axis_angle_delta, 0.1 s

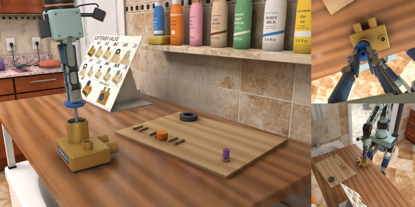R 451 43 158, 7 -3 -100, -50 -86 -1, 18. Base. Camera -39 -463 302, 83 49 -25, 50 -86 -2

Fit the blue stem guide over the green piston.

position: 0.0 0.0 -0.7; rotation: -0.77 -0.58 0.27 0.1; gripper: 1.2
base: 0.0 0.0 0.0
